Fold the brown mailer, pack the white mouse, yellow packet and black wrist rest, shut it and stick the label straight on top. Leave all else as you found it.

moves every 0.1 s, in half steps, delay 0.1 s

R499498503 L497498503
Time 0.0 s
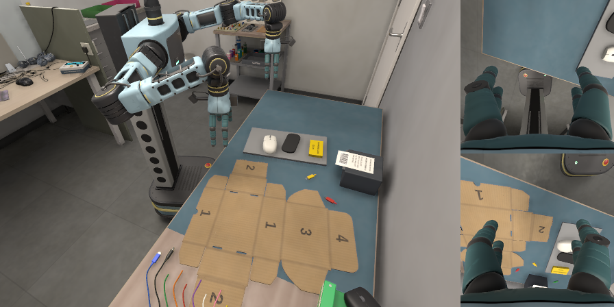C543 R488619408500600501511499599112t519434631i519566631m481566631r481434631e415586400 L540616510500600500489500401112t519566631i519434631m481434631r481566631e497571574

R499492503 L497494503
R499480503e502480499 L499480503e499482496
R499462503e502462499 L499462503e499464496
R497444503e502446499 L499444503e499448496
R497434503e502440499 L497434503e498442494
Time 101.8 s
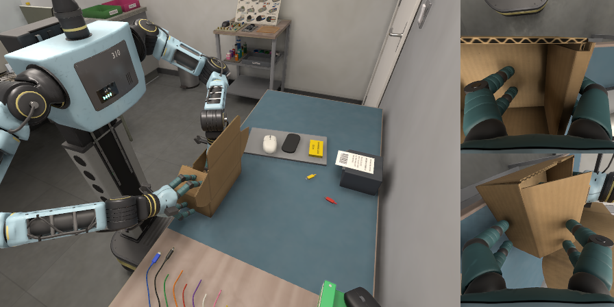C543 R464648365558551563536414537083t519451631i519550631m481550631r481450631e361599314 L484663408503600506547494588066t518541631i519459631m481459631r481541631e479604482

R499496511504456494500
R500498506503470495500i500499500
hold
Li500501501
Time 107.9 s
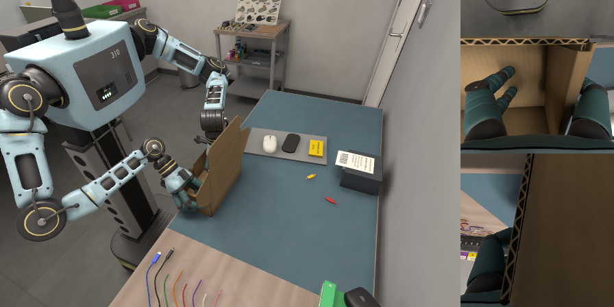C543 R469658363558571460548511587006t519489625i519511626m481509627r481490631e385620330 L484663409504600506547493588066t518541631i519459631m481458631r481541631e479604482

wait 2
R499518504t500499501i500493498m500483491r500531482
R499516504503496503500t500495503i500500501m500495498r500515492
R499512504507496502500t500490505i500509504m500509503r500495499
R499506503510498499500t500490505i500511505m500514504r500488500 Lm500498500
R500496500511498496500t500493503i500511504m500516504r500487500e491488484
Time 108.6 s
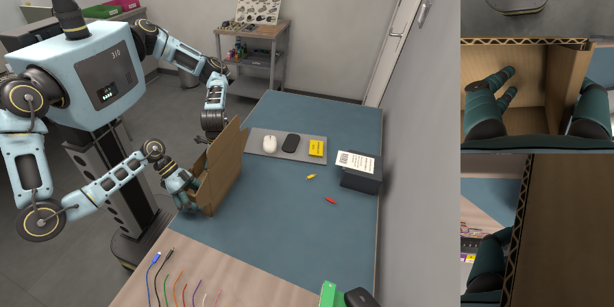C543 R469659364557572462547509588017t519482629i519515628m481512628r481487631e384620330 L484663409503600505547494588066t518541631i519459631m481458631r481541631e479604482

R497488499513498496500m500510502r500489500
R494474500518500509500i500503501m500504501r500496500
R490458503520500523500
R487448506522500535500
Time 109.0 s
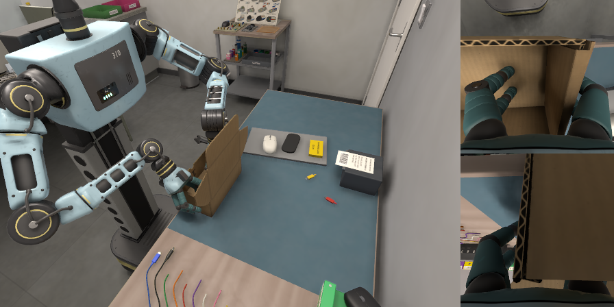C543 R468657364557576468547502588030t519477631i519523631m481524631r481476631e383619327 L484663409503600506547494588066t518541631i519459631m481458631r481541631e479604482

R486444509523500539500m500499500r500501500 Lm500499500
R484444509524500542500
R484444509523500543500
R484452503521500544500
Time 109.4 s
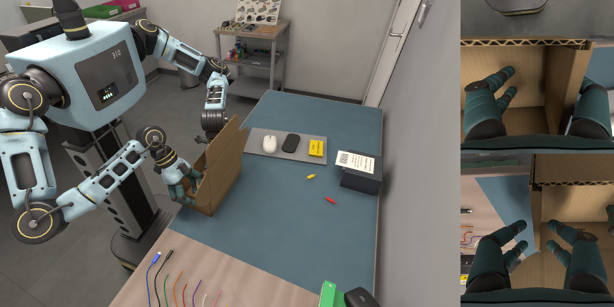C543 R465648365538590480547500588030t519477631i519523631m481523631r481477631e388617326 L484663409503600506547494588066t518541631i519459631m481458631r481541631e479604482

R484464497517500545500e553482501
R484478489516502548500e550472492
R482488485511502547500e546466487 L500508506503500497500m500499500
R484502482509502539500e534470489 L504488511498500492500m500499500
